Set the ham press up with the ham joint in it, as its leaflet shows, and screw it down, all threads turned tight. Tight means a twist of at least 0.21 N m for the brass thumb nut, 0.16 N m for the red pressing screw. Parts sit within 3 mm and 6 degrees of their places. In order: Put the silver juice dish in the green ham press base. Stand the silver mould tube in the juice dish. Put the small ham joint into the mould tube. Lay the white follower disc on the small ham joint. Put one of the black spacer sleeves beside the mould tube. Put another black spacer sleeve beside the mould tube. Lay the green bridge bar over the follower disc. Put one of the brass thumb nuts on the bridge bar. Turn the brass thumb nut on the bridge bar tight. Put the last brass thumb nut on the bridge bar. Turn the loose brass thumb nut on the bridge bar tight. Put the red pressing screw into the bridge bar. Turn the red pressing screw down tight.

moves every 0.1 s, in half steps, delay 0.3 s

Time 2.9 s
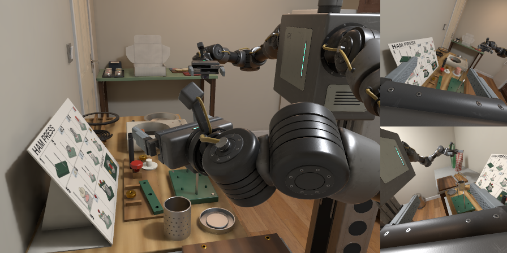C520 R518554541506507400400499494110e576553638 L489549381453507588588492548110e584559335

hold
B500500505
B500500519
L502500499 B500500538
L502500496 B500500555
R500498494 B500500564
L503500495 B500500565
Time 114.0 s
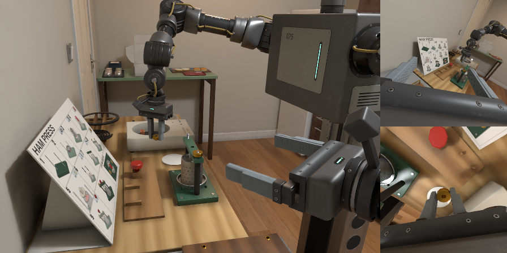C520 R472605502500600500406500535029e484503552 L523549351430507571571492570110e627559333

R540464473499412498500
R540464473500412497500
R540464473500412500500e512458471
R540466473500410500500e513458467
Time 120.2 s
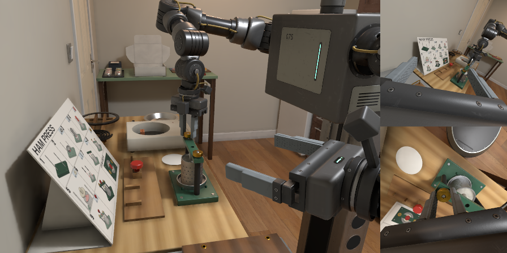C520 R500596483500600501585501447029e483503536 L523549351430507571571492570110e627559333

hold
R500500500500492500500
R498500501500456500500
R498500501500414500500e502488499
R501500502500386500500
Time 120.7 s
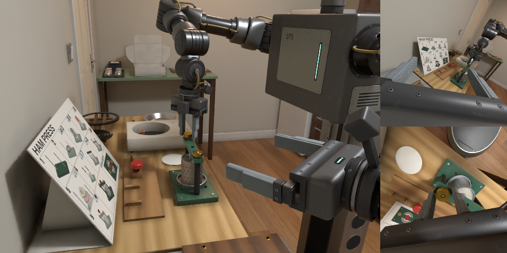C520 R500595483500600501585501447037e483503536 L523549351430507571571492570110e627559333

R501500502500378500500
R500500500500378500500e503490497
R498500501500378500500
R500500500500380500500
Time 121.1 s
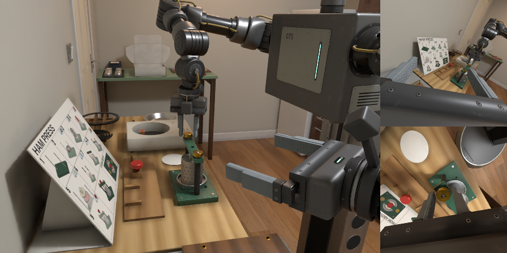C520 R500595483499600500600501500037e484501536 L523549351430507571571492570110e627559333

R501500502500378500500e505490493
R500500500500380500500
R500498500500378500500
R500500500500378500500e505486493
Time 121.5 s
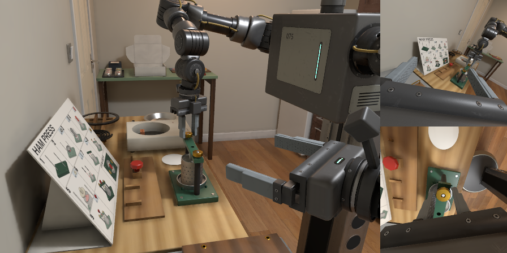C520 R500595483500600500576500565037e484500536 L523549351430507571571491570110e627559333

R500500500501378502500
R500500500501378502500
R500498500500378500500
R498498501500380500500
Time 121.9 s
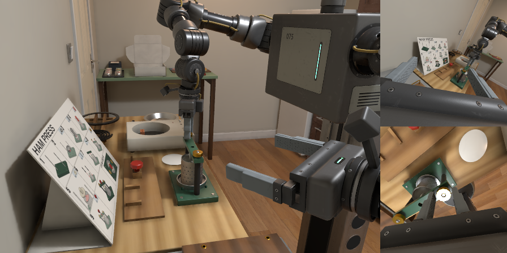C520 R500596483500600500496500600037e485496534 L523549351430507571571492570110e627559333

R498500501500378500500e505486496
R500500500500378500500
R500500500500378500500
R500500500500378500500
